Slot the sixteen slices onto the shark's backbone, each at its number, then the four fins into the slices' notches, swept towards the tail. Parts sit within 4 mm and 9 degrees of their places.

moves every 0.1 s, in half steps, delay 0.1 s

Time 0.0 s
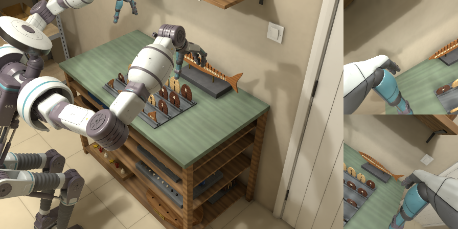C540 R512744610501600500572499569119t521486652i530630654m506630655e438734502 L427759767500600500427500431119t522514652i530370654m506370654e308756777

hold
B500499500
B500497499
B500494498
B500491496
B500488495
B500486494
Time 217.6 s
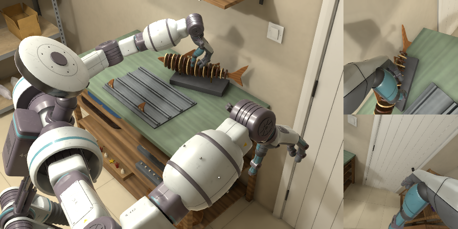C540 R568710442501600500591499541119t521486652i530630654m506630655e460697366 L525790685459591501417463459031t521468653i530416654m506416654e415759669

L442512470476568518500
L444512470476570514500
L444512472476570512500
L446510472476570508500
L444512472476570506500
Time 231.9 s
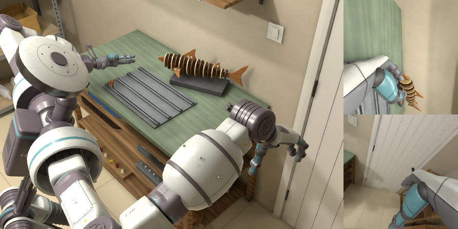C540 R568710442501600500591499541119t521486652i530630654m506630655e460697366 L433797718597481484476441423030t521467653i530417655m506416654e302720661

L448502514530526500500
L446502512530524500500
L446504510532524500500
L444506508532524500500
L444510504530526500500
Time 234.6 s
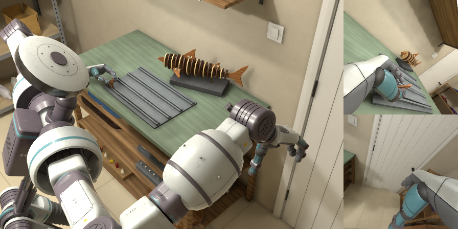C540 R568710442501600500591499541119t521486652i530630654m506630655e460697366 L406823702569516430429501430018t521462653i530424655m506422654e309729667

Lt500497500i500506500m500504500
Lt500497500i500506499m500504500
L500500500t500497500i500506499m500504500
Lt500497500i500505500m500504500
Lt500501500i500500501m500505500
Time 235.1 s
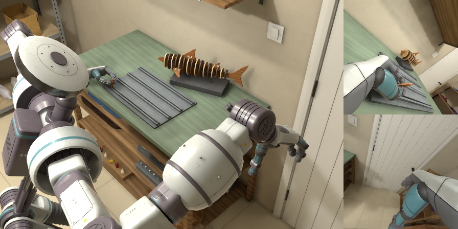C540 R568710442501600500591499541119t521486652i530630654m506630655e460697366 L407824700569516430429501430006t522457653i530433654m506428654e310730668

Li500498500m500505500
Lm500505500
L500498500t500493498i500506498m500500499
L500496500t501487497i499511497m500502498
L500486500t501483495i499513496m501503497
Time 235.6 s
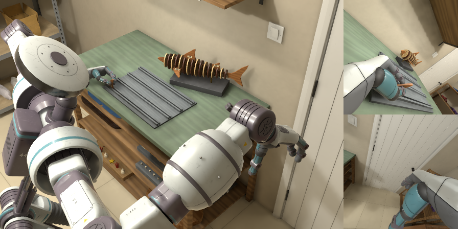C540 R568710442501600500591499541119t521486652i530630654m506630655e460697366 L407824700569516430429501430004t522458653i530433654m506433655e310730668

L500476500m501504498
L500462500t502484495m500504498
L502448498
L500432500m500504498e472460478
L500424498e468460474
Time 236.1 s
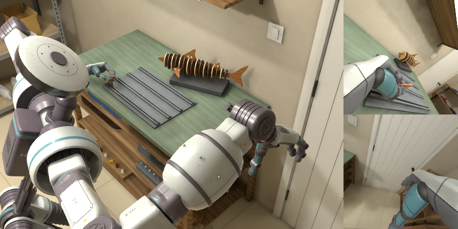C540 R568710442501600500591499541119t521486652i530630654m506630655e460697366 L407816700569516430429501430001t521456653i530435655m506433654e307725666

L498430500e474460476
L500444500
L500462500
L502478500
L500490502
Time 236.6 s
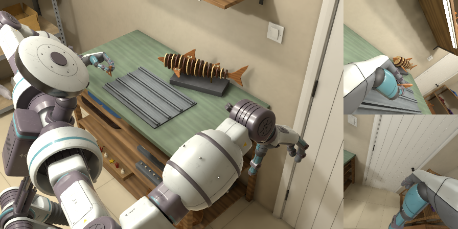C540 R568710442501600500591499541119t521486652i530630654m506630655e460697366 L407800700569516430429501430001t521456653i530435655m506433654e301715660

hold
hold
hold
B501502500
B503507500
B506514500
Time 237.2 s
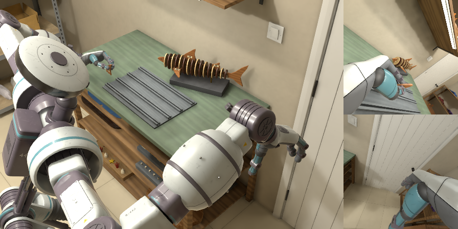C540 R568710442501600500591499541119t521486652i530630654m506630655e460697366 L407799700569516430429501430001t521456653i530435655m506433654e301714660

B509522500
B511528499
Li500512495m500503499 B513532499
B514534499
B514534499
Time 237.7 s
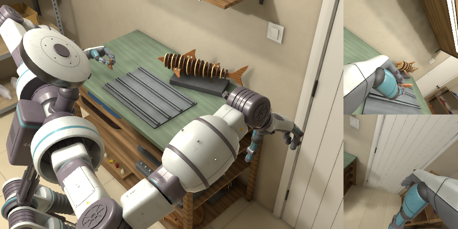C540 R567710457501600500591499541119t521486652i530630654m506630655e459697378 L407799715569516430428501430001t521456653i530436655m506433654e301714673

B513532499
B512528500
B509523500
B507517500
B504510499
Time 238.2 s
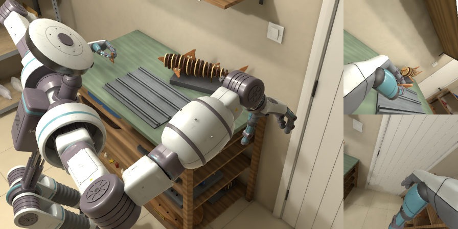C540 R566710473501600499591500541119t521486652i530630654m506630655e459697395 L407800731569516429428501430001t521456653i531436654m506432654e301714690

hold
hold
hold
hold
hold
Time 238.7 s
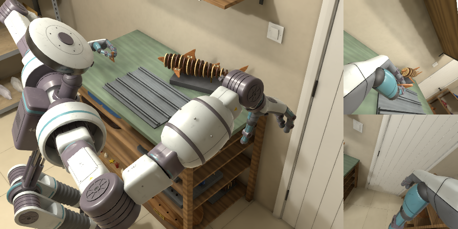C540 R566710473501600500591499541119t521486652i530630654m506630655e458697398 L407799732569516429428501430001t521456653i531436654m506432654e301714693

hold
hold
hold
Lt504484495
hold
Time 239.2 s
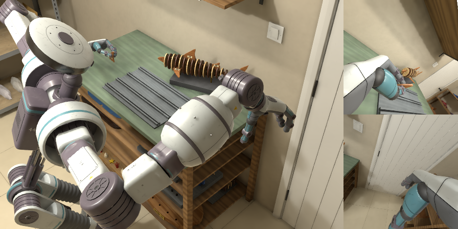C540 R566710474501600500591499541119t521486652i530630654m506630655e458697398 L407799732569516429428501430001t521456653i531436654m506432654e301714693

hold
L506498504
L516496508
L536500518496498504500
L556506528490498508500
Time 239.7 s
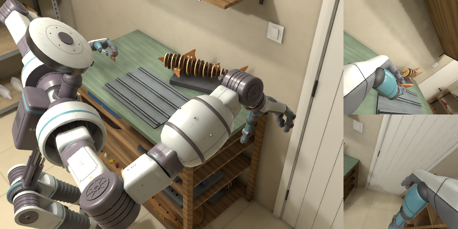C540 R566710474501600500591499541119t521486652i530630654m506630655e458697398 L409799734569516429428501430001t522456653i531436654m506432654e301715693

L578506538482496514500
L594506544476494518500
L594502544474492522500
L590498540472490522500e528530520
L584494536472490524500
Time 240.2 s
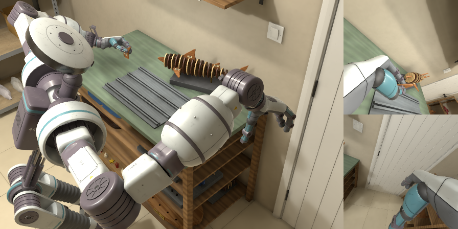C540 R566710474501600500591499541119t521486652i530630654m506630655e458697398 L430800744569512429432477430001t522456653i531436654m506432654e309722699

L580494532474490522500
L560496522480492518500
L536498514486494512500e518502508
L522498508492496508500e518488506
L520498506494496506500e522486508
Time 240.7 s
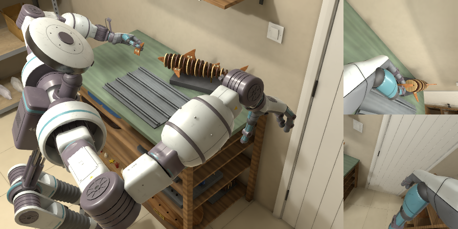C540 R566710474501600500591499541119t521486652i530630654m506630655e458697398 L446799750572509431442454433001t522456653i531436654m506432654e316728704

L522498506492496506500e520486506
L522498506492496508500e524484508
L524500506492498508500e526486508
L526498508492498508500e530488510
L526500508490496508500e532486510
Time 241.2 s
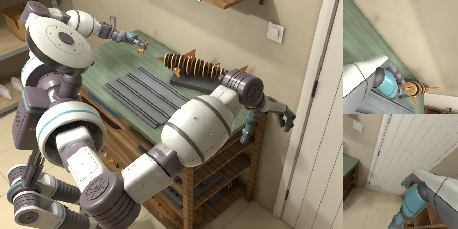C540 R566710474501600500591499541119t521486652i530630654m506630655e458697398 L452799752573509432446445436001t522456653i531436654m506432654e322724706

L528498508490496508500i498512495m500502499e538478510
L528500506488496508500e538482510
L530500506488496510500e534486508
L534500508486496510500e544484510
L542498510484496512500e556476510
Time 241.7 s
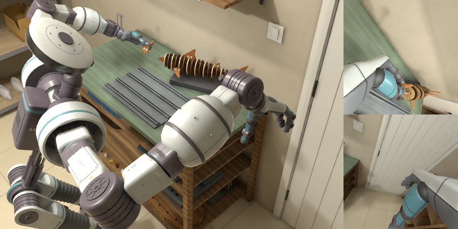C540 R566710474501600500591499541119t521486652i530630654m506630655e458697398 L459798754574507434453435440001t521456653i529436654m506432654e331721708

L546500510482496514500e570468510
L556502508480494518500e588458508
L568504508476492522500e620446504
L576504506472492522500e648442498
L580508504470492522500e660450488
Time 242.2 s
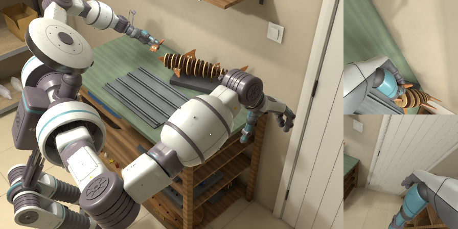C540 R566710474501600500591499541119t521486652i530630654m506630655e458697398 L474799757577506436467418453001t521456653i529436654m506432654e353711710

L582510500472492524500e660466482
L582516496472492524500e642490480
L586518492472492522500
L586528488472492524500
L588536482472492522500
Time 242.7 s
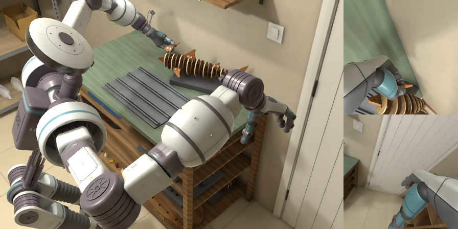C540 R566710474501600500591499541119t521486652i530630654m506630655e458697398 L495803756580505440488404476001t521456653i529436654m506432654e391706706

L588542474474492520500e588550484
L578546470478492518500e570552488
L564542472482494514500
L546536476490496508500
L530528480
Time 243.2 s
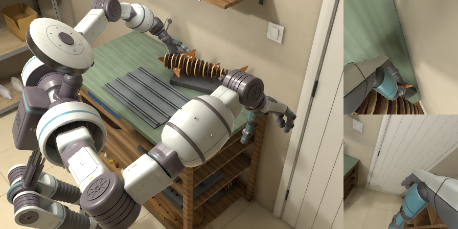C540 R566710474501600500591499541119t521486652i530630654m506630655e458697398 L516814750582506443505400496001t521456653i529436654m506432654e414718702

L516516482500500500500
L500508484
L496500488
hold
hold
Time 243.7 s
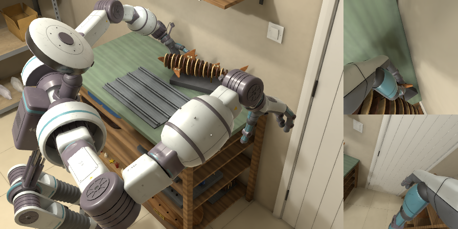C540 R566710474501600500591499541119t521486652i530630654m506630655e458697398 L518817746582506443505400496001t521456653i529436654m506432654e417719701

hold
hold
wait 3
L500500500498500500500
L498500500
L496498500496498502500
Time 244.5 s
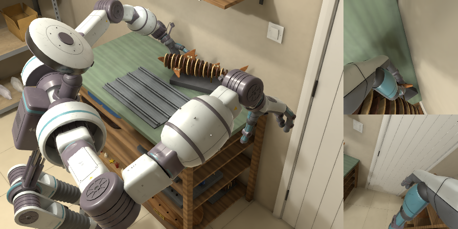C540 R566710474501600500591499541119t521486652i530630654m506630655e458697398 L518817746582506443505400497001t521456653i529436654m506432654e417719701

L496498500496496502500
L496498500494498502500
L496498500494498504500
L498498500496498504500
L498498498496498502500
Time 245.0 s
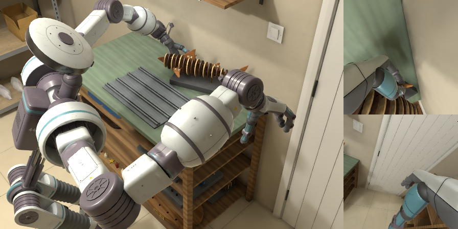C540 R566710474501600500591499541119t521486652i530630654m506630655e458697398 L517816746583505445507400501001t521456653i529436654m506432654e417719701

L496500498496498502500
L492500490496498502500i500513495m500501500
L490498482
L490498480
L490498482
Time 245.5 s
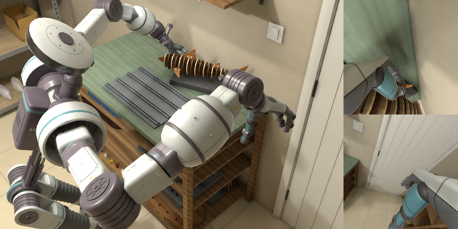C540 R566710474501600500591499541119t521486652i530630654m506630655e458697398 L516816744584505446509400505001t521456653i529436655m506432655e416716701

L492500484
L496500490
L498502494
hold
hold
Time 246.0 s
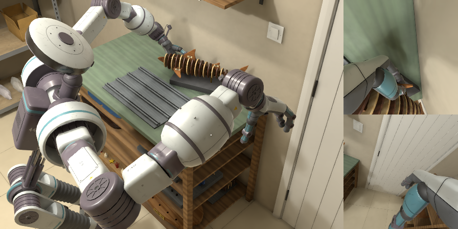C540 R566710474501600500591499541119t521486652i530630654m506630655e458697398 L515816741584505446509400504002t522456653i529436655m506431655e414713701

hold
L496500494
L494500488
L492500488
L492500490t501484495m500503499
hold
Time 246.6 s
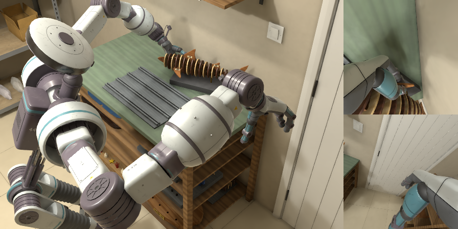C540 R566710474501600500591499541119t521486652i530630654m506630655e458697398 L514816739584505446509400504002t523456653i529436655m505431655e413712701

hold
hold
L502502504
L504500510
L504500512t500484495
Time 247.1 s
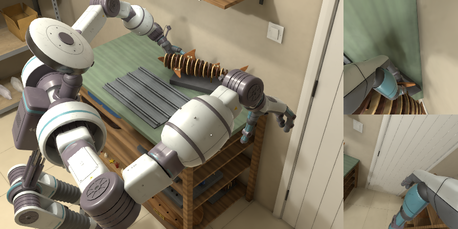C540 R566710474501600500591499541119t521486652i530630654m506630655e458697398 L514816739584505446509400504002t523456653i529435655m505431655e413711701

L504500510
hold
L502500502
hold
hold
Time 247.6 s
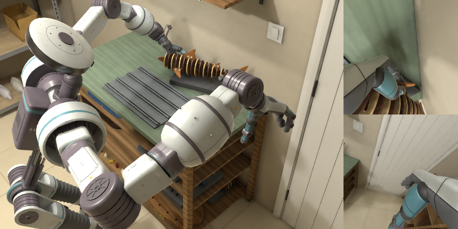C540 R566710474501600500591499541119t521486652i530630654m506630655e458697398 L514816741584505446509400504002t522456653i529436655m505431655e414713701

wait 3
L500500500500498502500
L498500498498496502500
L498498498498496502500
L498500498498496504500t499485495
L500498498500496504500
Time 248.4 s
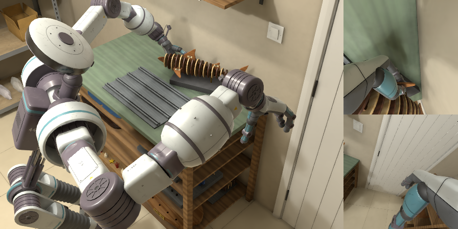C540 R566710474501600500591499541119t521486652i530630654m506630655e458697398 L514816740585506448510401506002t522456653i529436655m505431655e414712700

L500500498500494504500
L498500498
L498500496498496504500
L498500494
L498498492
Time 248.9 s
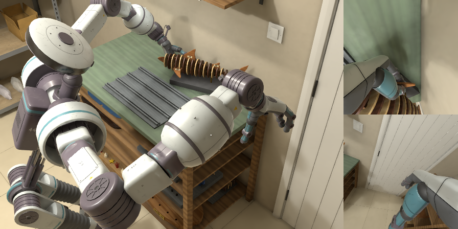C540 R566710474501600500591499541119t521486652i530630654m506630655e458697398 L514816740587508452513401507002t522456653i529436655m505431655e414709700

L496500490
L496500492
L496500494
L498500498
hold
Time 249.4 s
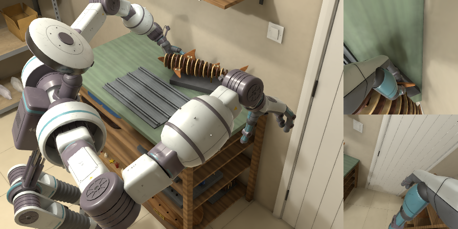C540 R566710474501600500591499541119t521486652i530630654m506630655e458697398 L513816738587508452513401507002t522455653i529436655m505431655e414707699

hold
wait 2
L498500494
L496500490
L496500488
L498500492
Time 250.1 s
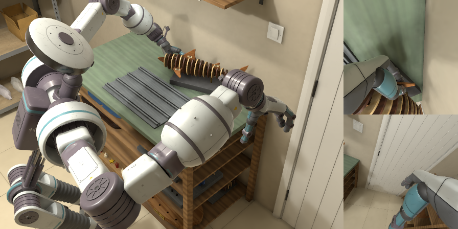C540 R566710474501600500591499541119t521486652i530630654m506630655e458697398 L513816736587508452514401507002t522456653i529436655m505431655e413707699

L500500496
hold
hold
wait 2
L500498498
hold
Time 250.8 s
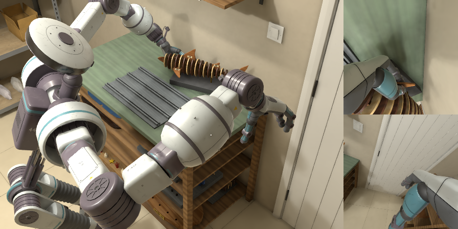C540 R566710474501600500591499541119t521486652i530630654m506630655e458697398 L512816736587508452513401507002t522456653i529436655m505431655e413706699

hold
hold
Lt499493498i500507497m500502499
L498500498t500499500i500501500m500501500
Lt500501500i500499500m500499500
L500500498
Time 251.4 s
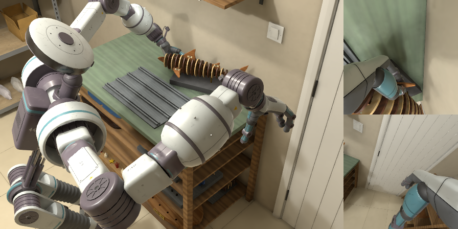C540 R566710474501600500591499541119t521486652i530630654m506630655e458697398 L512816735587508452513401507003t522456653i530435655m505431656e413706699

Lt500501500i500499500m500498500
Li500499500
Lt500505500i500494500m500494500
Lt500508500i500486500m500489499
Lt500510500i500484500m501487499
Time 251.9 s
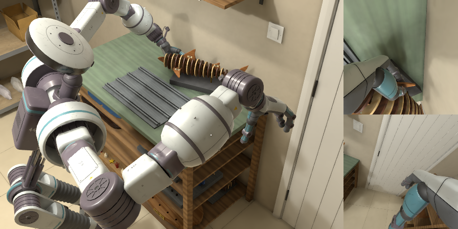C540 R566710474501600500591499541119t521486652i530630654m506630655e458697398 L513816735587508452513401507008t522459653i530432655m505428656e413705699

L498500502t500509500m501489499
L492500514t500505500m500495500
L482502528t500501500
L474504544t500499500e484520514
L468504554e480524516
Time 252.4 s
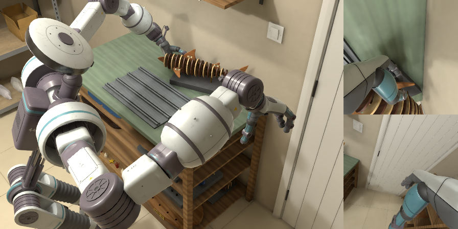C540 R566710473501600500591499541119t521486652i530630654m506630655e458697398 L511815737587509452514401507032t521469653i530416655m506417654e412706699

L472500550t500499500e482522514
L478494536m500501500
L486474524500498500500
L490452520
L490430520
